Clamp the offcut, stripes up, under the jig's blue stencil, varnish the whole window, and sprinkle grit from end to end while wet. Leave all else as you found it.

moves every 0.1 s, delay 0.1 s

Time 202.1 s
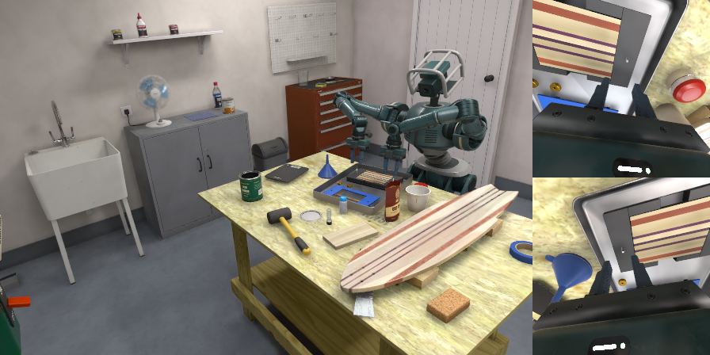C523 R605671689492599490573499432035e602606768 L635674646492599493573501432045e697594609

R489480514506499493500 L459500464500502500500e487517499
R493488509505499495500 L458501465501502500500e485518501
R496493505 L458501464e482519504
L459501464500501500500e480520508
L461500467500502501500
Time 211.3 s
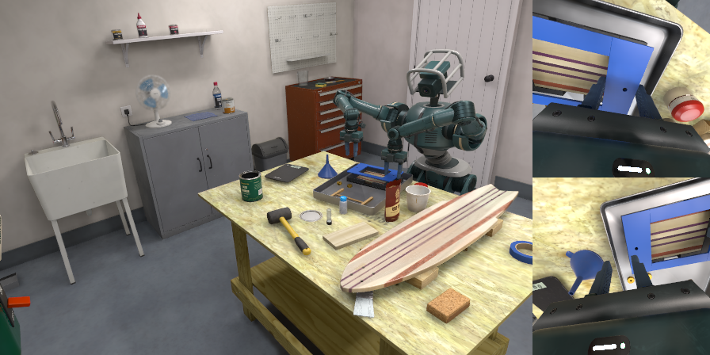C523 R601663695502600499574498433035e603604770 L642682654497600496573500432052e694596610

L500500500
L500501501
L500502501
L500503501
L500503500
L501503500
L500503500
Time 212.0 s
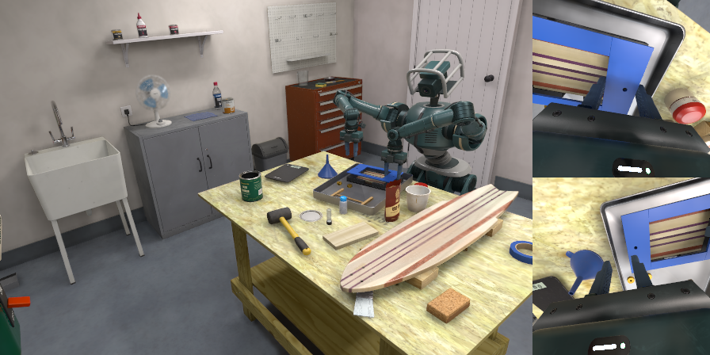C523 R601663695502600499574498433035e603604770 L642683655497600496573500432052e693596610

L500503500
L500503500
L500503500500500501500
L500504500
L500505500
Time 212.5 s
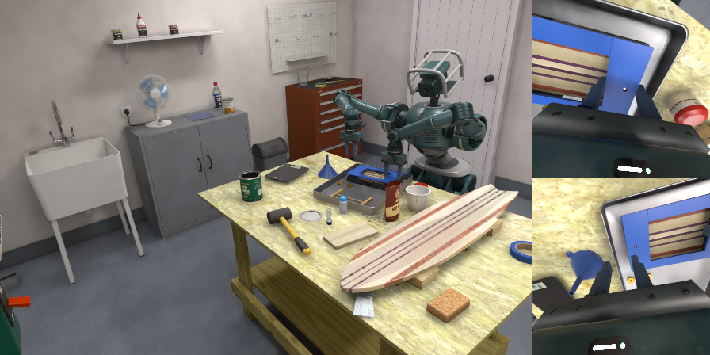C523 R601663695502600499574498433035e603604770 L642685655496600496573500432052e693597610

L500505500
L500505500
L500505500
L499505500
L500500500
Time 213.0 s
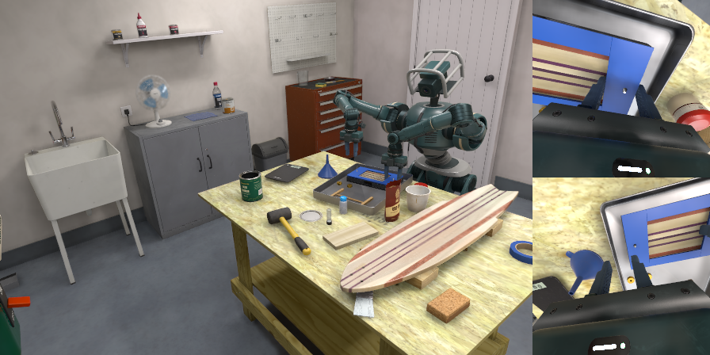C523 R601663695502600498574498433035e603604770 L642687655496600496573501432052e692598610

hold
hold
hold
hold
hold
R499502496500505500500 L499500501501500500510
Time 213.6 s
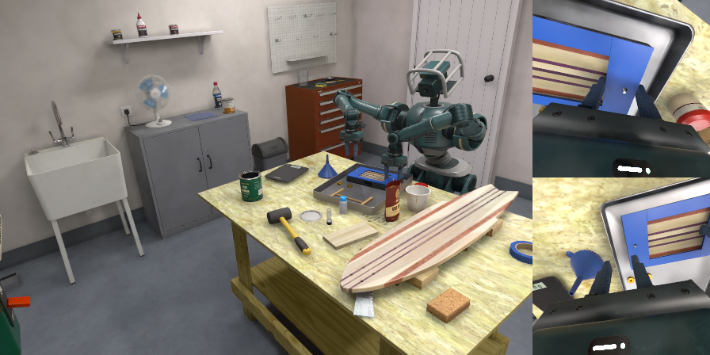C523 R601663695502600499574498433035e603604770 L642687655496600496573500432052e692598610

R497504490500511500500 L499500501500500500512
R494507483501519500500
R493509477501526500500
R492511474500531500500e498496471
R491512472500533500500e499496469 L500499499
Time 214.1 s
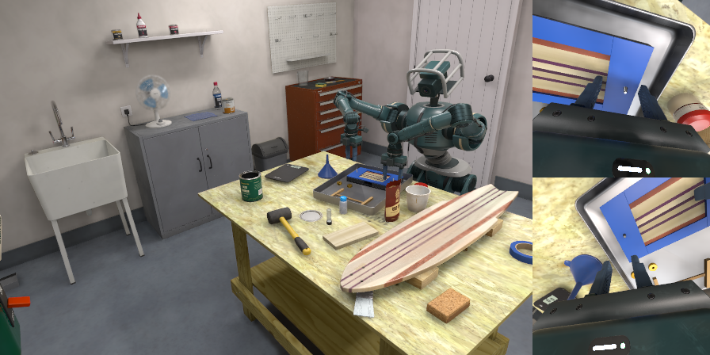C523 R598666686501600499547499412035e602604762 L642687655496600496573500432064e692598610

R491512471501533501500 L501493500
R491512470501534501500 L501485500
R491512471500534501500 L501475498
R490512471500534500500 L502467495501498500473
R491511473500532501500e505503469 L506464488501492502500
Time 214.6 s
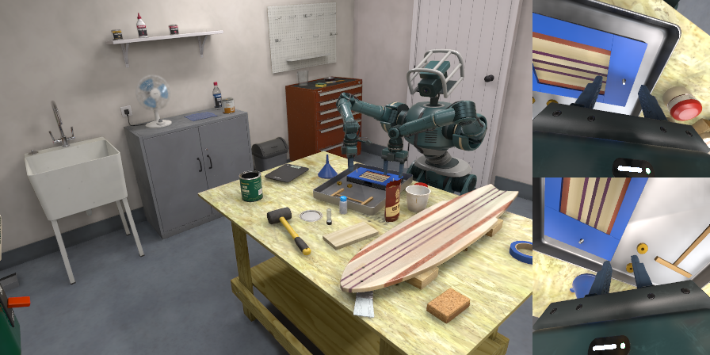C523 R593674668501600500478500402035e603604740 L643677654496600497574501433062e697594609

R492510475500529501500e506503472 L510465480502484504500
R495506481499521501500 L515475471504472507500e544487483
R496505488499514500500 L518488464506462509500e550492480
R498502494500507500500 L520494460507458510500e553499479
L520495459508457510500e555506480
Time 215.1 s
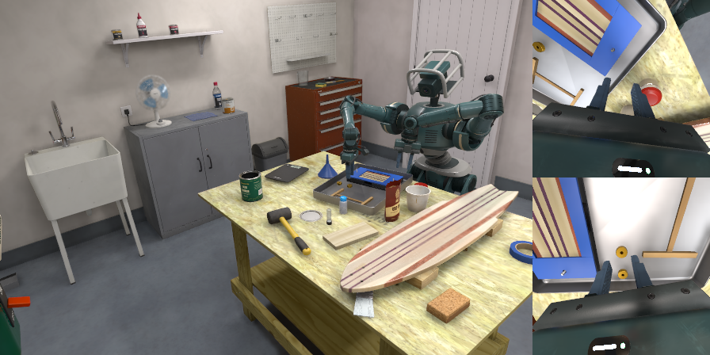C523 R591677659501600500445500416035e605606731 L651665640485599499596515475037e716589602

L519496459510457510500e555520477
L519496459512457510500e555536475
L520496460514458509500e554542480
R500500500 L519497460515459509500e552546486
L518497462514462508500e548544492
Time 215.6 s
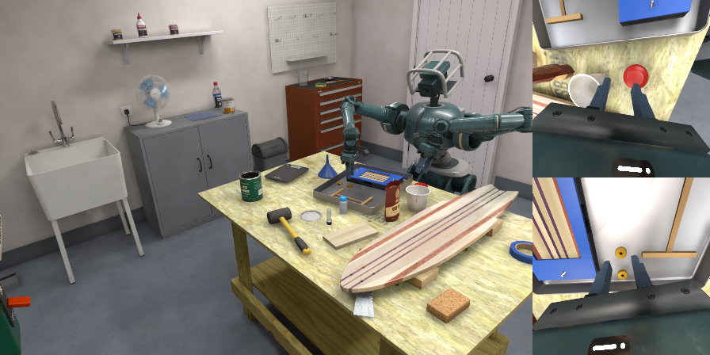C523 R591677659501600500445500416035e605606730 L662663618466594500578528556037e747603591

L517498466514466507500e541537499
L512498475511475506500
L507499484506484504500
L503499492503492501500
hold
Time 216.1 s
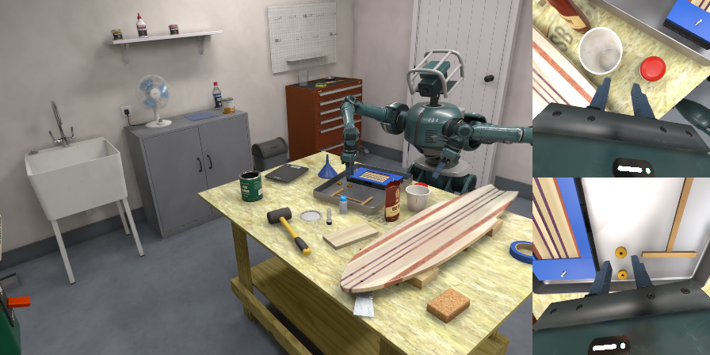C523 R591677659501600500445500416035e605606730 L670662604455589499538520591037e767622591

L500500500
hold
R500501500
R500506500
R500513501
R500517501
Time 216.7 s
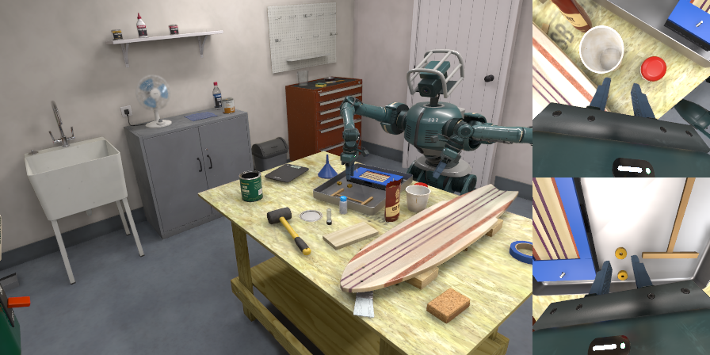C523 R591679659500600500445500416035e605606730 L670662604455590499538520591037e767621591

R499518501
R500517500
R500515500
R500513500
R500511500
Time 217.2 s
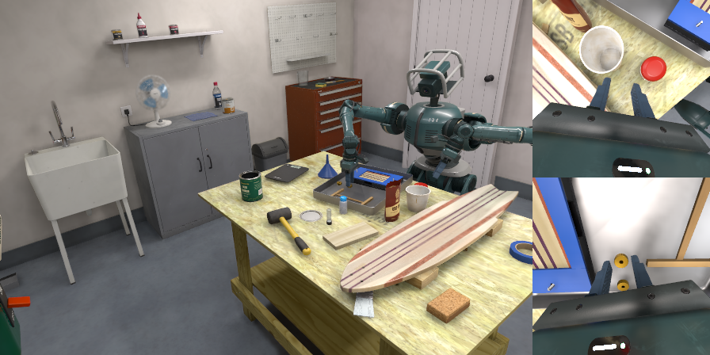C523 R591688659500600500445500416035e604611729 L670662604456590499538520590037e767621591

R500507500
hold
R500500500
hold
R500500500500500500486
hold
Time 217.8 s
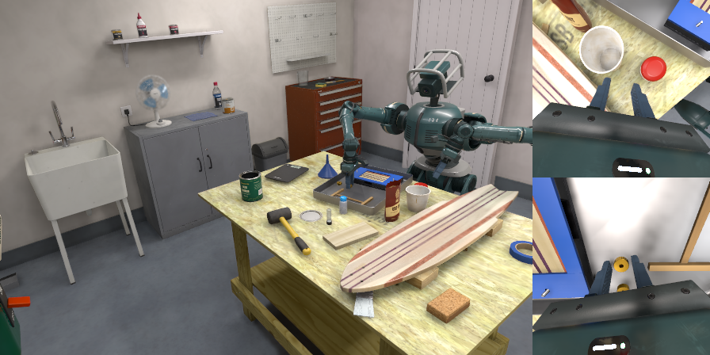C523 R591691659500600500445500416035e603612729 L670662604456590499538520590037e767621591

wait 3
R500500500500500500496
hold
hold
R500492500 L503500493503494502500
R500484500 L507499485508487504500
R501476500 L512499475514478506500
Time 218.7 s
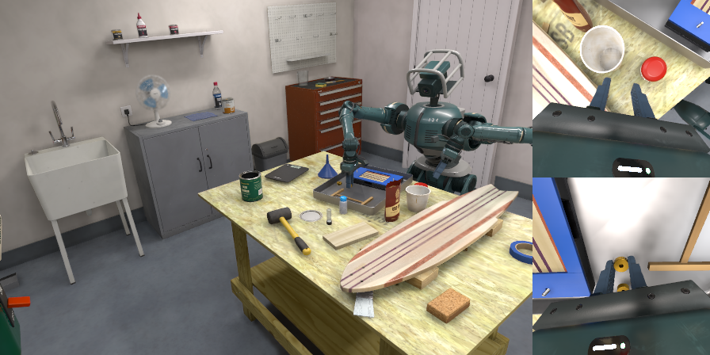C523 R591688659500600500445500416024e604611729 L671662602454589499531517593037e771625592

R504473499500501500500 L516499467519470507500
R512474498500504500500 L519499461523465508500
R523479497500506500500e508480500 L521500458526463509500
R536485495500509500500 L521501457528463509500e520533516
R545492493500512500500 L521501458529465509500e516528515
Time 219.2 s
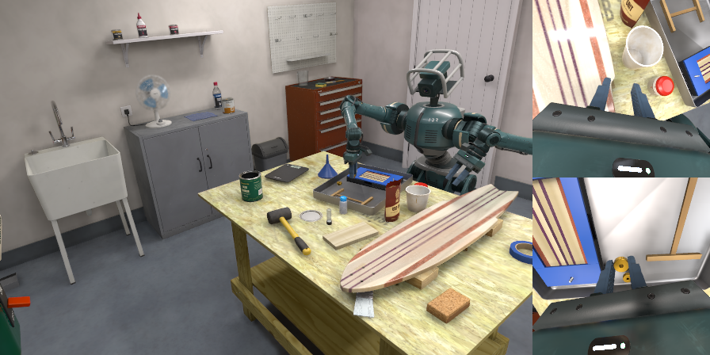C523 R596676659500600500441500419024e606604731 L680662585441581501478482596037e782640598

R549495492500514500500 L520501458530466508500e511521512
R551495492500514500500 L521502457532467508500e508516510
R550495492500513500500 L521502458533469508500e505511507
R549495493500513499500 L521502457535469508500e503507504
R546495494500513499500 L520503458536470508500e500501500
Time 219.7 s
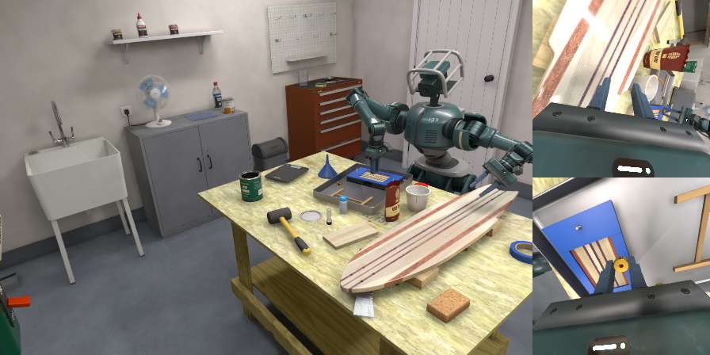C523 R623673656499600500423499436024e614594726 L693663562426567502439431539037e788651605

R541495494500512500500 L521504458536472507500e498499498
R531496495500508500500 L521506458533477507500e495496495
R520498497500505500500 L521511459527482506500
R509500498500503499500 L520517463517488503500e493483490
L518520468508493501500e493477490
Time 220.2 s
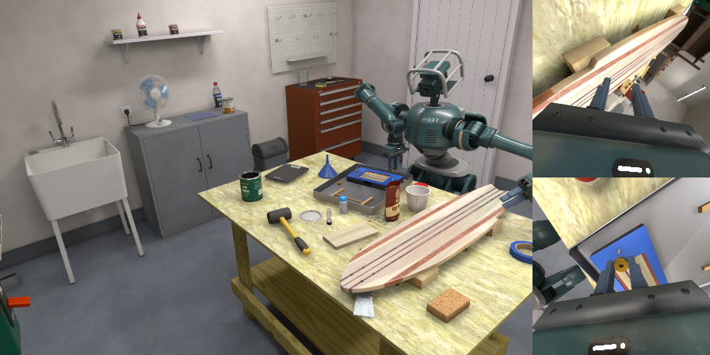C523 R643671654499600500413499451024e622588720 L705666539415553503451422461037e786650603

R500500500 L517523470503497501500e488474488
L516524473e481475484
L512519478
L508512485
L504505492
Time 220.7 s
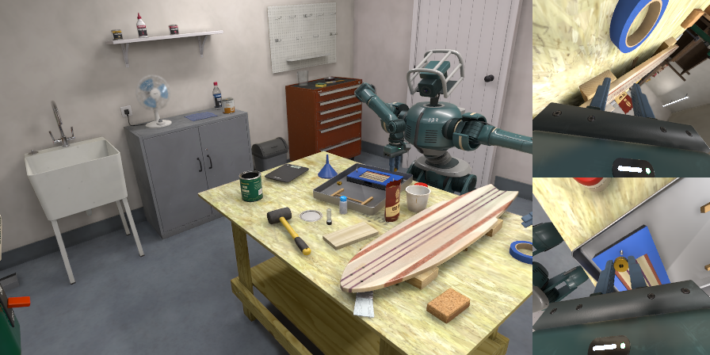C523 R643671653500600500412500452024e622588719 L715678524414551501455425453037e778637595

hold
hold
hold
hold
R500504500
R500508500
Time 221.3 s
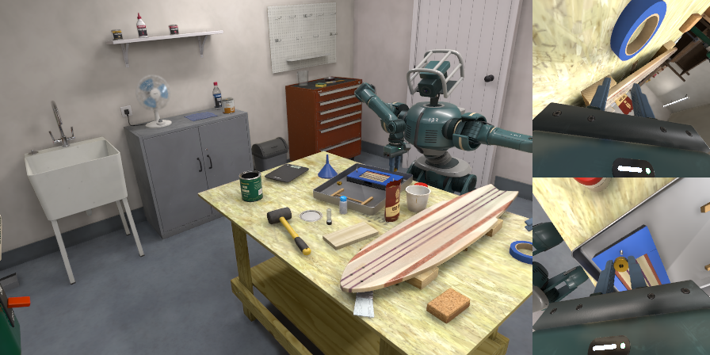C523 R643671654500600500412500452024e622588719 L717679522414551501455425453037e776635594

R500511501
R500512501
R500512500
R500510500
R500506500
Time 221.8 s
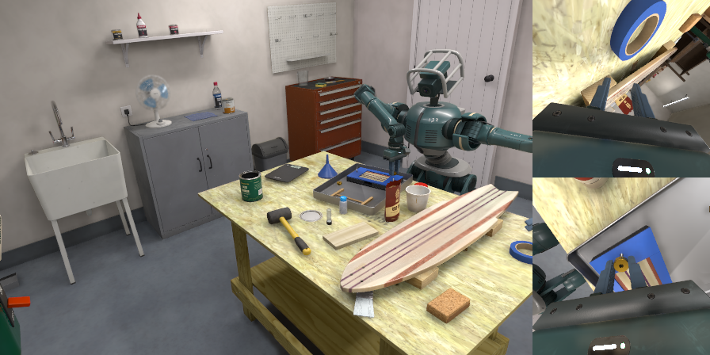C523 R643677654500600500412500452024e621591717 L717679522414551501455425453037e776635594

hold
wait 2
R499500500
R499502500
R500504500
R500504500
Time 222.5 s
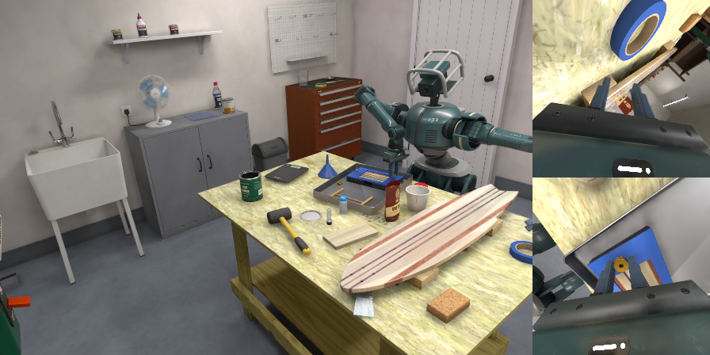C523 R643679654500600500412500452024e621591717 L717679522414551501455425453037e776635594

R500504500
R500504500
R500504500
R500504500
hold
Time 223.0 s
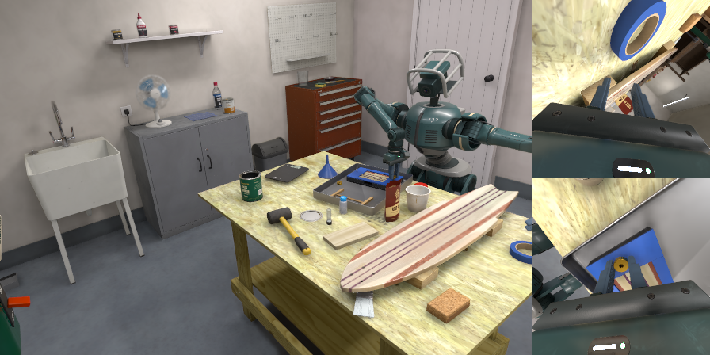C523 R643681654500600500412500452024e621592716 L717679522414551501455425453037e776635594

R500501500
hold
hold
R500500500500500500511 L497495505
L494488510
Re500500501 L489478518e520510512
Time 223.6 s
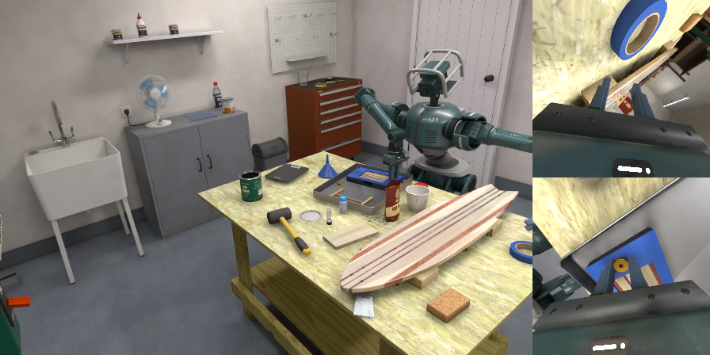C523 R643682654500600500412500452025e621593716 L716678523414551501454425453037e777636594

R500499500 L485470525500500499500
R500493500 L482467534500500496500
R499485501 L479468541499501494500
R494480502500499500500 L476479549497502490500
R486478503500497500500 L472487558496503487500e509505508
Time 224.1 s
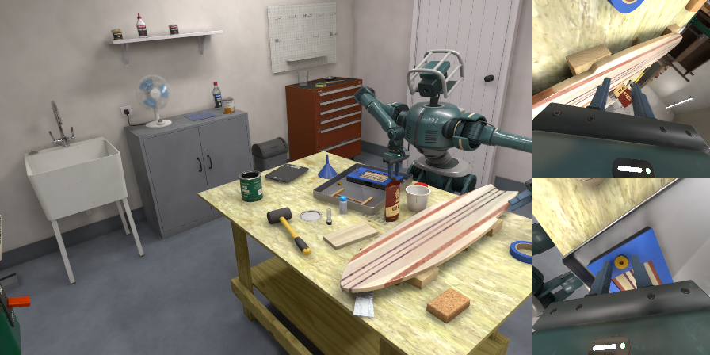C523 R643679654500600500412500452035e621591717 L707664538417556501450427453037e788641602

R470487508500493500500 L470491563496503485500e502502502
R455498513500490500500 L470493564496504484500
R447504516500488500500 L469495566496504483500
R447505515500488501500e483512522 L470497565497504483500
R447505515500488501500e485513520 L471497566497504483500
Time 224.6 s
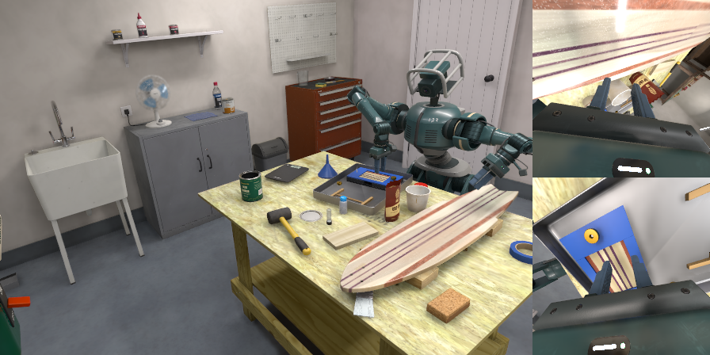C523 R624673658500600500420500440035e613594728 L689658571436577500429441462037e788639602

R446505515500487500500e485515518 L471498565497504483500
R445506516500487500500 L470498565498505483500
R446505515500488501500 L471499565498505483500
R452504513500489501500 L471501566498505483500e422460487
R460504511500491500500 L471501565498504483500e418459497
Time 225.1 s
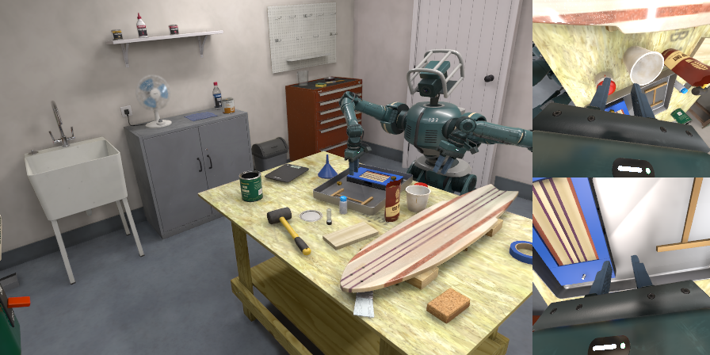C523 R594676665500600500436500423035e605602737 L671657606465594500410467471037e761624588

R471503509500493500500 L472501565498504483500e413462509
R481501505500495501500 L471503564499504484500e414469520
R491500502 L472511557500501487500e425480526
L474519548500496490500
R500500500 L476526537500492495500
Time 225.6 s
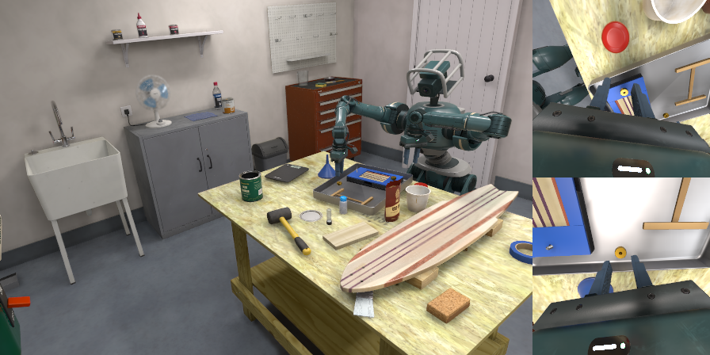C523 R580677669500600499446499416035e602607739 L653660642497600499403497476037e708605596

L478530527501489498500
L484525517501490500500
L489517510501493501500
L495508505
hold
